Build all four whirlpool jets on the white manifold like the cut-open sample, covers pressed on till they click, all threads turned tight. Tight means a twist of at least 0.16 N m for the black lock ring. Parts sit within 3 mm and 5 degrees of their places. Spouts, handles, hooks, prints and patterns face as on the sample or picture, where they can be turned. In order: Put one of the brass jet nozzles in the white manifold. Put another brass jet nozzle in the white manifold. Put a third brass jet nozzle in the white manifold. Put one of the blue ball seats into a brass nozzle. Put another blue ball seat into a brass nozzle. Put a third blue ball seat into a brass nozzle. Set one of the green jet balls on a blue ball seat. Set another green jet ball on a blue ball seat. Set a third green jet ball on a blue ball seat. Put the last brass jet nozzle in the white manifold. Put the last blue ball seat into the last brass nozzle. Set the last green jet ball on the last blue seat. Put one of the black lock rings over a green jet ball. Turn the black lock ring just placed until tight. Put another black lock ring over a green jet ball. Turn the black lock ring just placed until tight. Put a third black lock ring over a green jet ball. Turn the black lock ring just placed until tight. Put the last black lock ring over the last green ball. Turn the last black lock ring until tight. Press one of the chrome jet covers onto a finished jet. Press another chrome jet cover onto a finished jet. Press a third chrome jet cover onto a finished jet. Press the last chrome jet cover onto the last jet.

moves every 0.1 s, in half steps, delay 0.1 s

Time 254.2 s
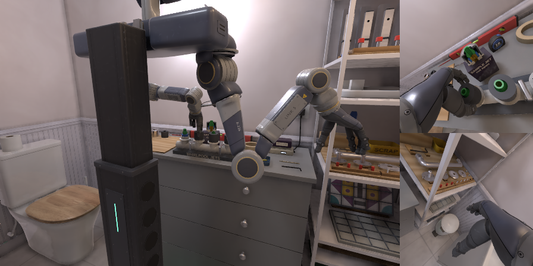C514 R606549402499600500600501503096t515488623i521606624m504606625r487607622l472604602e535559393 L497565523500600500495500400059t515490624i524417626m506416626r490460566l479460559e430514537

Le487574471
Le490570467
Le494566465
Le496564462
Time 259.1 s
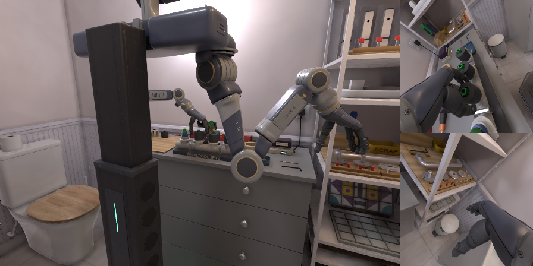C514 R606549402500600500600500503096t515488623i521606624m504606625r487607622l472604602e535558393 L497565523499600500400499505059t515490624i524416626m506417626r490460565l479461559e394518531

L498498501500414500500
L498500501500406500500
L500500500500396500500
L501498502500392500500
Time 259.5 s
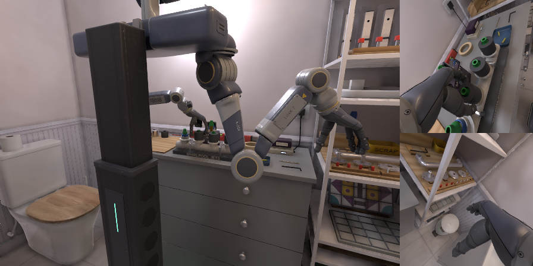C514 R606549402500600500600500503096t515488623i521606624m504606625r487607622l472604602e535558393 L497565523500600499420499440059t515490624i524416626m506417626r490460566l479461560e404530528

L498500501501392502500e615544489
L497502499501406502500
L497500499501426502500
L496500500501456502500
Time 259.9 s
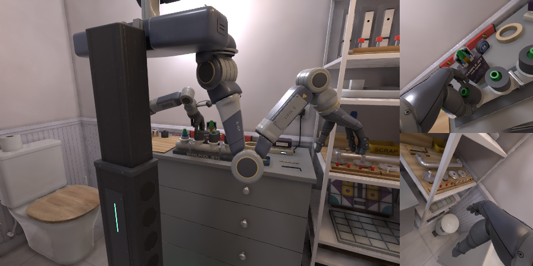C514 R607549402499600500600501503096t515488623i521606624m504606625r487607622l472604602e535559393 L498565523501600500481500402059t515490624i524416626m506417626r490460566l479461560e425538525

L495500498501484502500
hold
L497500499
Lt500498500i500501500m500502500
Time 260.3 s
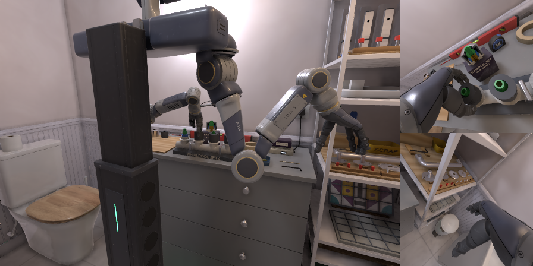C514 R606549402500600500600500503096t515488623i521606624m504606625r487607622l472604602e535559393 L497565523500600500495500400059t515490624i524416626m506417626r490460566l479461560e427538524

L499500498500502500500t500495500i500505500m500505500
L497500499500504500500m500505500
L497500499500504500500t500496500i500505500m500506500
Lt500501500i500505500m500506500
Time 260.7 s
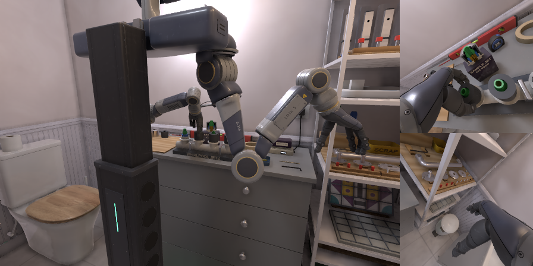C514 R606549402499600500600501503096t515488623i521606624m504606625r487607622l472604602e535558393 L497565523500600500493500400050t515487625i524421626m506421626r490460566l479461560e427538524

L497498499500506500500i500506500m500506500e495492507
L497498499500512500500i500506500m500500499
L496498497500530500500t500495500i500502500m500503499
L496498497500552500500t500489499i499504499m500505498r500500498l500500498
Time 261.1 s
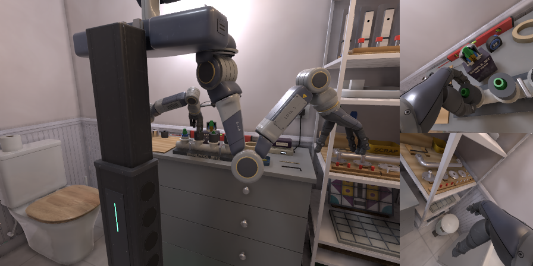C514 R606549402499600500600501503096t515488623i521606624m504606625r487607622l472604602e535558393 L498565523500600500485500401049t515488625i524425626m506424626r490460566l479461560e423537526

L496500497500576500500t500484498i499507498m500508498r500500497l501500497e416474516
L497500499500596500500r500500497
L497498499499604498500t500485498i499509499m500509498r500500497l501499497e395452509
L496500497499604498500r500500497
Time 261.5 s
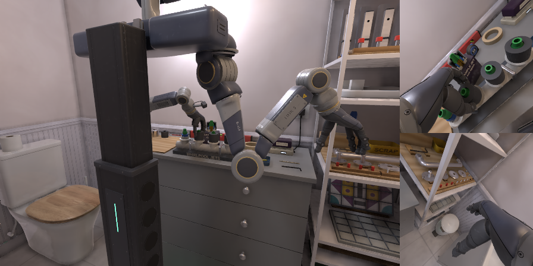C514 R606549402499600500600501503096t515488623i521606624m504606625r487607622l472604602e535558393 L498565523499600500430499429046t516485624i524425625m506425625r490460563l479461557e403529528

L495500498500598500500r500500497l500500498
L496500500500590500500r500500497l500500498
L496500500499584498500
L496500502499582498500r500499498l500499498
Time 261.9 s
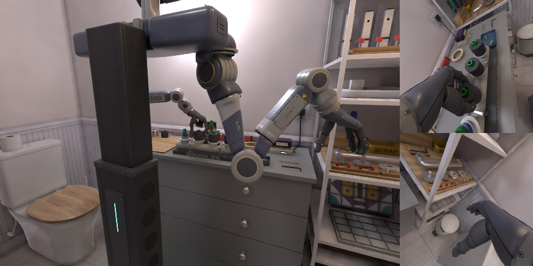C514 R606549402499600500600501503096t515488623i521606624m504606625r487607622l472604602e535558393 L497565523499600501400499493045t516485624i523425626m506425625r490460559l479460554e394517531

L496500502500582500500
L496500502500586500500
L496500502498594501500t499486498r499499498l500499499
L496500502498602501500
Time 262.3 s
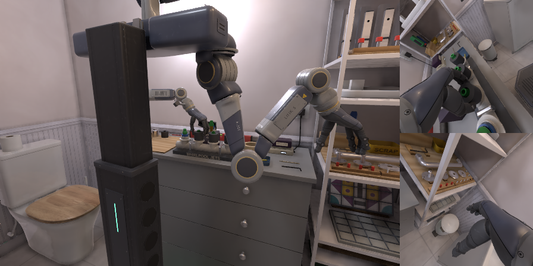C514 R606549402500600500600500503096t515488623i521606624m504606625r487607622l472604602e535558393 L497565523500600501412500547045t516485624i523424626m506425625r490459558l479459552e399515534

L496500502500606500500e597484523
L498500501500600500500r500498499
L499500503501582502500
L498498501501556502500e561482505
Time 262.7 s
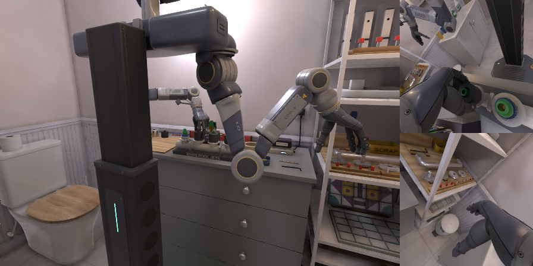C514 R606549402500600500600500503096t515488623i521606624m504606625r487607622l472604602e535559393 L497565523501600500477500597045t516485624i524424626m506425625r490457556l478458551e421513538

L498498501501528502500
hold
hold
L499500503500496500500t498488498i500508498m500508498
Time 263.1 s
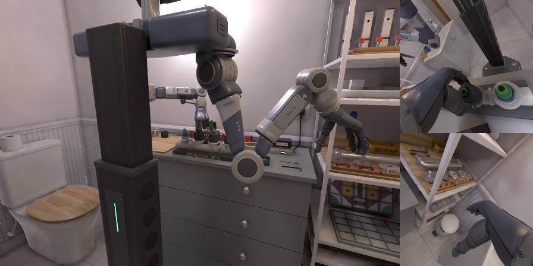C514 R606549402500600500600500503096t515488623i521606624m504606625r487607622l472604602e535559393 L497565523500600500495500600045t516485624i524424626m506425625r490457556l478458551e425511539

L499500503500494500500t499495499i500503499m500503499
Lt500501500i500499500m500499500
Lt500502500i499498500m500498500
L498498501501492502500t500503500i499497500m500498500
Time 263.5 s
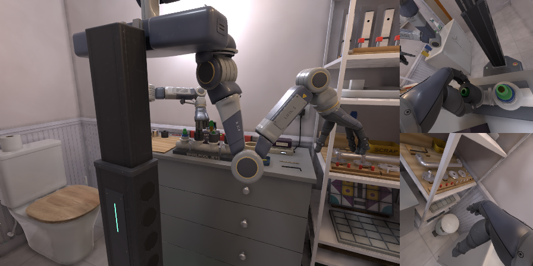C514 R606549402500600500600500503096t515488623i521606624m504606625r487607622l472604602e535559393 L497565523501600500493501600048t516486624i524423626m506423626r490457556l478458551e424511539

L497498499501484502500t500504500i499497500m500497500
L497500499500464500500t500504500i500494500m500494500r500502504l500501502
L497500499500440500500t500502500i500496500l501503503e442510496
L495498498500416500500t499500500m500497500r500502507l501502505
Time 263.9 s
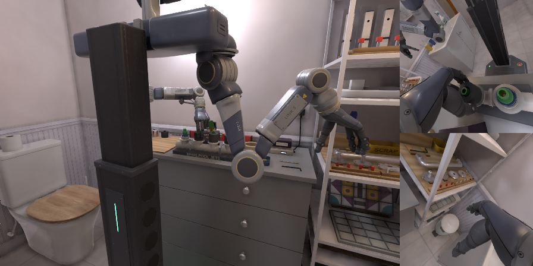C514 R607549402499600500600501503096t515488623i521606624m504606625r487607622l472604602e535559393 L498566523500600500478500598056t516490624i523418626m506419626r490458557l478459552e420513538

L495498498500402500500
L496498497499400498500m500501500r500500504l500500502e416508480
L499498498499404498500r500500502l500500502
L499498498500412500500r500500502
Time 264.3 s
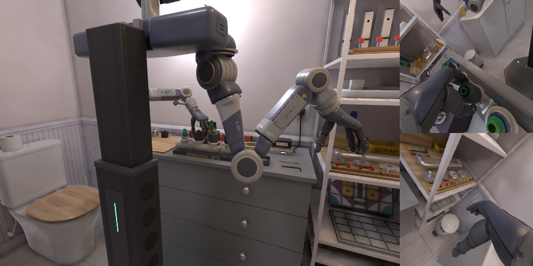C514 R606549402500600500600500503096t515488623i521606624m504606625r487607622l472604602e535559393 L497566523500600500420500560058t515490624i523416626m506416626r490459563l479461557e402515535

L499498498500418500500r500500502l500500502e468508485
L499500498500420500500
L499500498500418500500
L499498498500418500500
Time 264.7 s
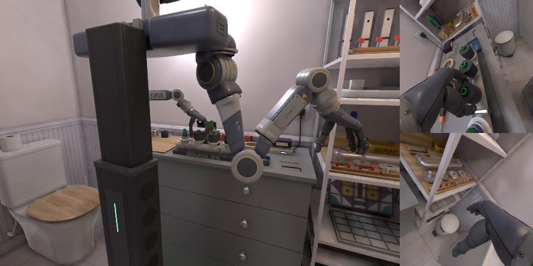C514 R606549402500600500600500503096t515488623i521606624m504606625r487607622l472604602e535558393 L497566523499600500400499493058t515490624i523416626m506417626r490459566l478461559e394518531

L500498500500412500500
L499498503502400499500
L499500503502394499500e593554493
L500500500500392500500
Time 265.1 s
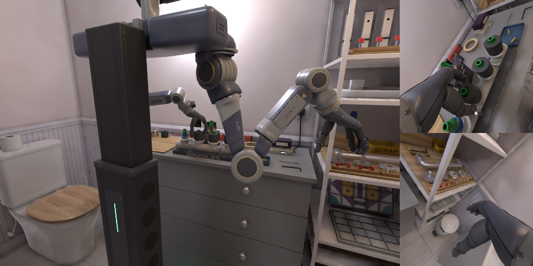C514 R606549402500600500600500503096t515488623i521606624m504606625r487607622l472604602e535559393 L497565523500600500429500429058t515490624i523416626m506417626r490459566l478461559e407530529

L498500501501400502500
L496502497501420502500e593524484
L496502497499446503500
L496500500499476503500
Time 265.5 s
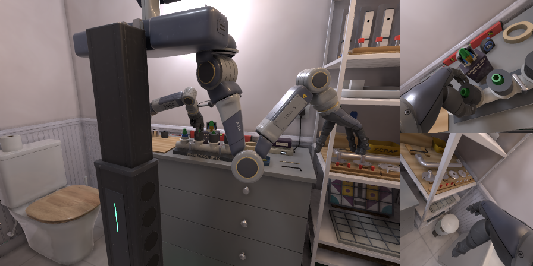C514 R607549402499600500600501503096t515488623i521606624m504606625r487607622l472604602e535559393 L498565523501600500488500401058t515490624i523416626m506417626r490459566l478461559e426536526

L496500500501494502500
hold
hold
L497500499500504500500t500495500i500504500m500505500
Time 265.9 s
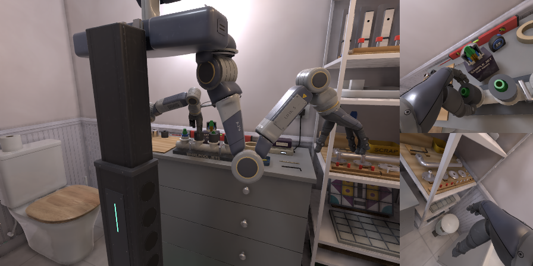C514 R606549402500600500600500503096t515488623i521606624m504606625r487607622l472604602e535559393 L497565523500600500495500400058t515490624i523416626m506417626r490459566l478461559e427537526

L497500499500506500500
L497498499t500495500i500505500m500505500
L497498499500502500500t500501500i500505500m500506500
L497498499500506500500t500501500i500505500m500506500
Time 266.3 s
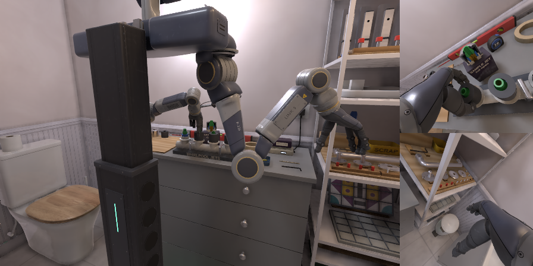C514 R606549402499600500600501503096t515488623i521606624m504606625r487607622l472604602e535559393 L497565523500600500492500400049t515486624i523421626m506422626r490459566l478461559e426536526

L497500499500516500500i500505500m500501500
L496500497500536500500i500506500
L496498497500560500500t500495500i500502500m500504499e436478515
L499500498500584500500t500489499i500505499m500507498r500500497l501499498
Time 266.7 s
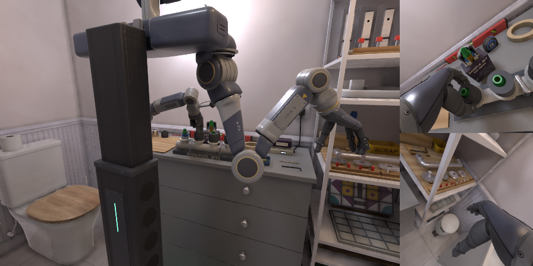C514 R606549402499600500600501503096t515488623i521606624m504606625r487607622l472604602e535559393 L497565523500600500478500402048t515488624i523425626m506424626r490459566l478461559e422536527

L496500497500600500500t501484498i500507498m500509497e394458511
L496498497499604498500m500508498r500500497l501499497
L496500497497602499500t500485498i499508499m500509498r500500497e415438509
L496500497500594500500i499509499m500510498r500500497l500500498
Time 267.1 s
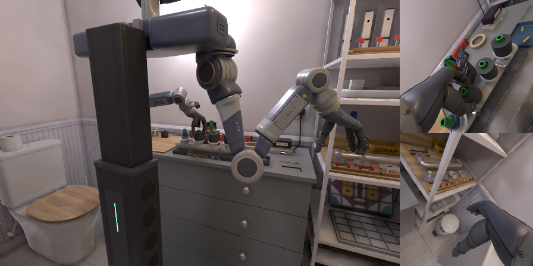C514 R606549402499600500600501503096t515488623i521606624m504606625r487607622l472604602e535559393 L497566523499600500414499449045t516485624i524425625m506425625r490459563l479460556e397523530

L496500497500584500500r500500497l500500498
L497500499497580499500e491446518
L496500500497580499500r500499497l500499498
L496500502500580500500
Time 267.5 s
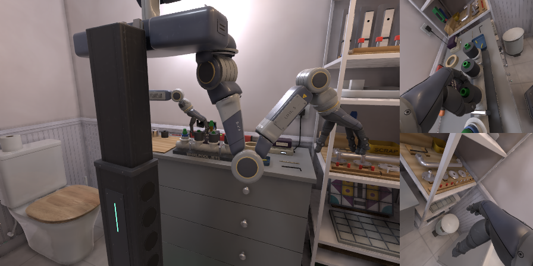C514 R606549402499600500600501503096t515488623i521606624m504606625r487607622l472604602e535559393 L497566523499600500401499511045t515485624i524425626m506425626r490459560l479460554e395512534

L496500502500584500500
L496500502500594500500r500499498l500499498e562504516
L496500502500602500500
L496500502500606500500e598488520
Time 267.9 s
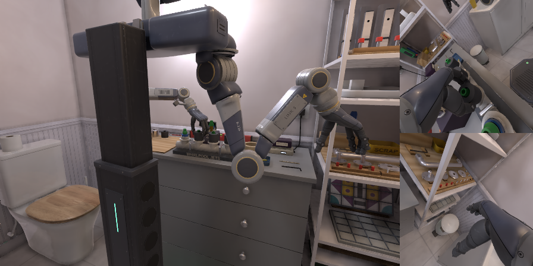C514 R606549402500600500600500503096t515488623i521606624m504606625r487607622l472604602e535558393 L498566523500600501423500564045t516485624i524425626m506425626r490458557l478459552e403513536

L496500502498598501500
L496500502499580503500
L496498502501554502500
L496498502501526502500
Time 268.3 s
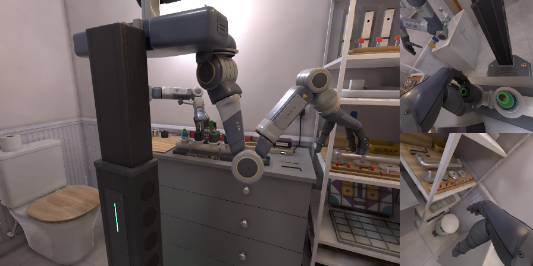C514 R607549402499600500600501503096t515488623i521606624m504606625r487607622l472604602e535559393 L497566523500600499488501599045t516485624i524425626m506425626r490458556l478458551e424510539

hold
hold
hold
L496500502500496500500t500492499i499505499m500506499
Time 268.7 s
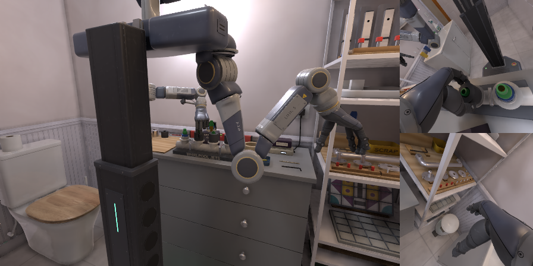C514 R606549402500600500600500503096t515488623i521606624m504606625r487607622l472604602e535559393 L497566523500600500495500600045t516485624i524425626m506425626r490458556l478458551e425510539

L496500502500494500500t500499500i500501500m500501500
Lt500501500i500499500m500499500
L498500501501498502500t500503500i500497500m500498500
L498500501501494502500t500504500i500497500m500497500e498494501
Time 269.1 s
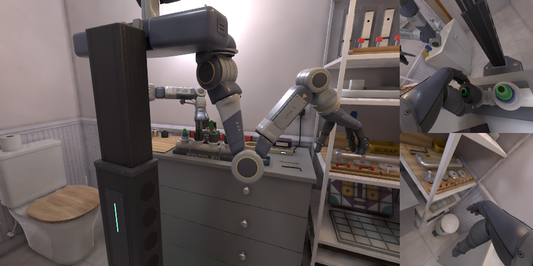C514 R606549402500600500600500503096t515488623i521606624m504606625r487607622l472604602e535559393 L497566523500600500492500600049t515486624i524422626m506422626r490458556l478458551e424510539

L498498501500484500500t500506500i500493500m500493500r500501502l500501501e487496502
L497498499500462500500t500503500m500494499r500501504l501502503
L496498497500440500500t500501500i499497500m500497499l501502506
L495498498502418499500t500499500r500501506e419512490
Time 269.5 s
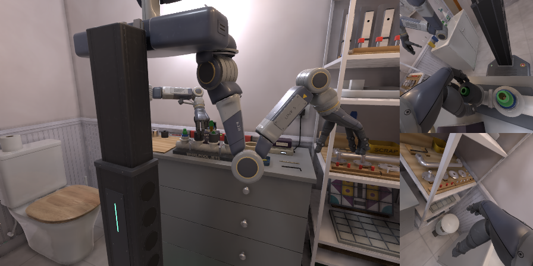C514 R607549402499600500600501503096t515488623i521606624m504606625r487607622l472604602e535559393 L498566523500600500465500594060t515491624i524416626m506416625r490459560l479460554e417512538

L496500500502402499500
L497498499499400498500r500500504l500500502e418500483
L498498496499404498500r500500502l500500502
L499498498500412500500r500500502
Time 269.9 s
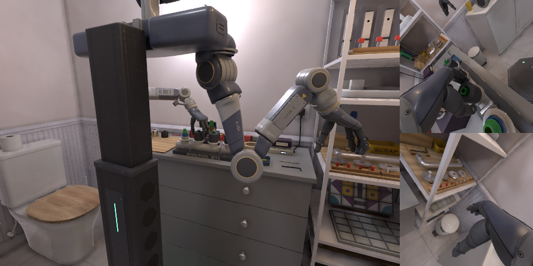C514 R606549402500600500600500503096t515488623i521606624m504606625r487607622l472604602e535559393 L497566523500600501411499545059t515490624i524416626m506416625r491460565l479460558e398511535

L499498498500422500500e469494491
L499500498499426498500l500501501
L499500498499424498500
L499498498500422500500
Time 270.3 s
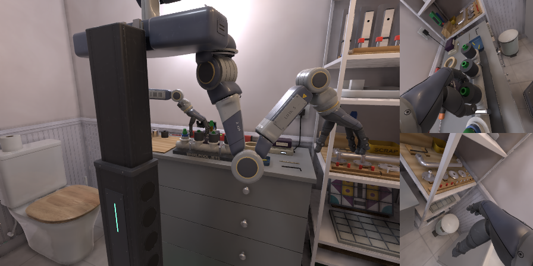C514 R606549402500600500600500503096t515488623i521606624m504606625r487607622l472604602e535559393 L497566523500600500401500488059t515490624i524416626m506416625r491460566l479461560e394512533

L499498498500416500500
L500498500500406500500
L501500502500396500500
L501500502500392500500e608554492
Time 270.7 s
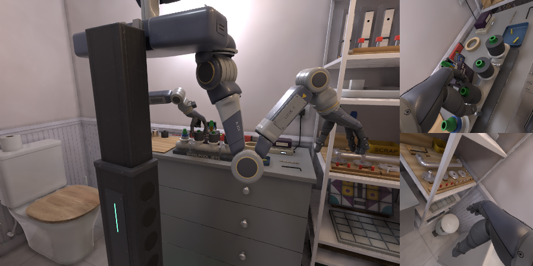C514 R606549402500600500600500503096t515488623i521606624m504606625r487607622l472604602e535559393 L497566523500600499425500434059t515490624i524416626m506416625r491460566l479461560e400522532

L498500501501396502500
L497500499502414504500
L496502497501438502500e571520486
L495500498501466502500
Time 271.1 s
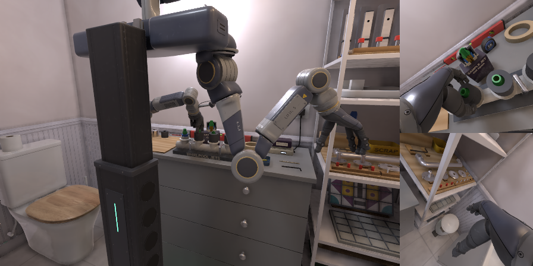C514 R607549402499600500600501503096t515488623i521606624m504606625r487607622l472604602e535559393 L498566523501600500490500400059t515490624i524416626m506416625r491460566l479461560e425533528

hold
hold
hold
L497500499500504500500t500495500i500504500m500505500
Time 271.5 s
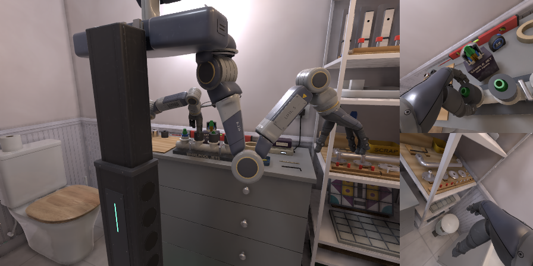C514 R606549402500600500600500503096t515488623i521606624m504606625r487607622l472604602e535559393 L497566523500600500495500400059t515490624i524416626m506416625r491460566l479461560e427533528

L499500498500506500500
Lt500495500i500504500m500505500
L497500499500502500500t500496500i500505500m500505500
L497500499500506500500t500501500i500505500m500505500
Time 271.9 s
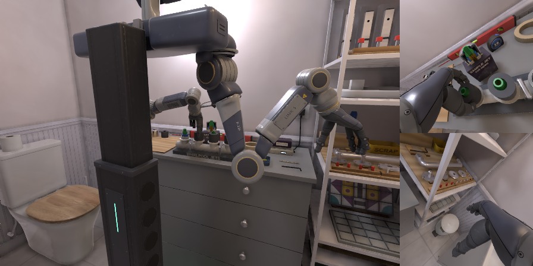C514 R606549402499600500600501503096t515488623i521606624m504606625r487607622l472604602e535559393 L497566523500600500492500400049t515486624i524421626m506422625r491460566l479461560e427533528

L497498499500516500500i500506500m501500500
L497498499500536500500t500497500i500502500m500501500
L497500499500560500500t500491499i500504499m500504499r499500498l500499498e433478514
L497500499500584500500t500485498i500506498m500507498r500500497l501500497e405462517
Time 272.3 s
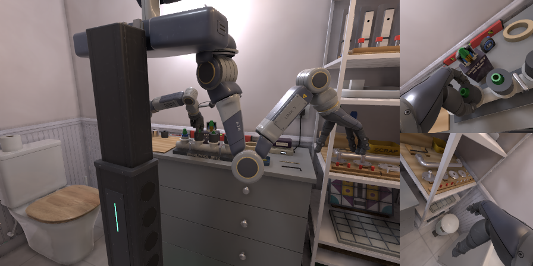C514 R607549402499600500600501503096t515488623i521606624m504606625r487607622l472604602e535558393 L498566523499600500465500406047t516486625i524424626m506424625r490460566l478461559e418530530

L497498499499600498500t500485498i499507498r500500497l501499497
L496498500499604498500t500484498i499508499m500507499r500500497l501499497e398442507
L497500499500602500500r500500497
L497500499500590500500m500508498r500500497l500500498e449422515
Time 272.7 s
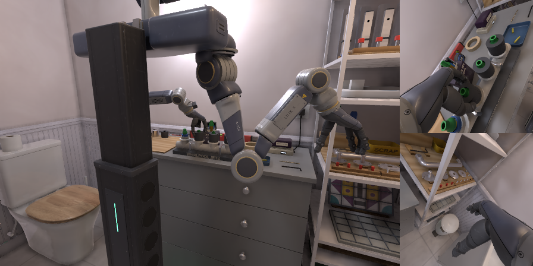C514 R606549402500600500600500503096t515488623i521606624m504606625r487607622l472604602e535558393 L497566523499600500414499449046t516484624i524424625m506424625r490460562l479460556e401522532

L496498500499578498500i499509499r500500497l500500498
L496500502499572498500
L496500502499570498500r500499497l500499498
L496498502500570500500
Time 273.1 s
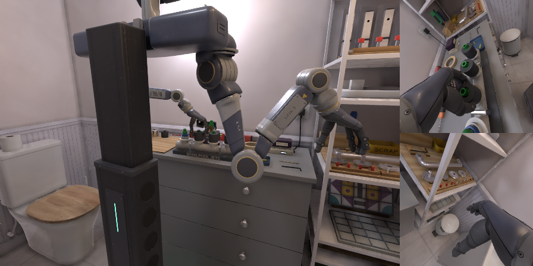C514 R606549402499600500600501503096t515488623i521606624m504606625r487607622l472604602e535558393 L497566523500600501400500507045t516484624i524424626m507424625r490460559l479460553e394508535

L499498503500574500500
L498500501498584501500t499486498r499499499l500499499
L498500501498596501500
L498500501500604500500
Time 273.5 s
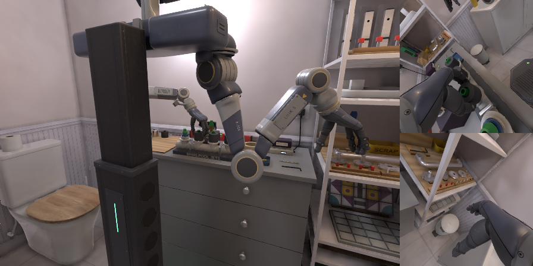C514 R606549402500600500600500503096t515488623i521606624m504606625r487607622l472604602e535558393 L497566523500600500428500570045t516484625i524424626m507424625r490458557l478458552e405510537

L498500501500606500500r500499499l500500499
L498500501498592501500e595488510
L498498501499570503500
L498498501501542502500
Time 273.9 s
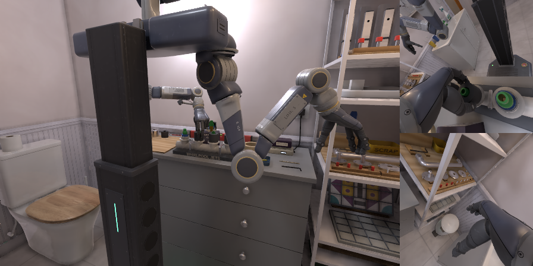C514 R606549402499600500600501503096t515488623i521606624m504606625r487607622l472604602e535559393 L497566523500600500488500599045t516484625i524423626m507424625r490458556l478458551e423509539

L498498501500516500500
hold
hold
L498498501501498502500t499489498i500508498m500507498r500499500
